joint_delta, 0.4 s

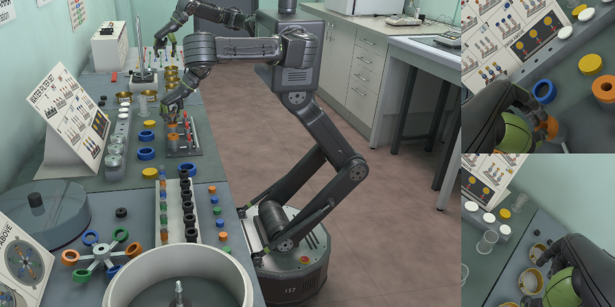R joints 61 80 -45 121 71 -78 39, 438 -353 1016, 0 0 -100, 100 -1 0, 31, tips 15 15 124, 15 79 126, 6 44 74, -10 40 66, -21 39 59. L joints 96 14 -115 114 46 -77 112, 433 -7 856, 2 0 -100, -100 1 -2, 7, tips 13 -36 123, 23 -59 125, 6 -58 125, -10 -40 66, -22 -39 60. Torso joints 389. Base. Camera 456 1321 1409, -16 -87 -47, -98 18 1

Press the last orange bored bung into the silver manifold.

R501500501501501499500499t500500500m500500500r500500500l500500499 L513512510509515494486557t504536499i500471499m500472500r500500501l501500500 B500500500
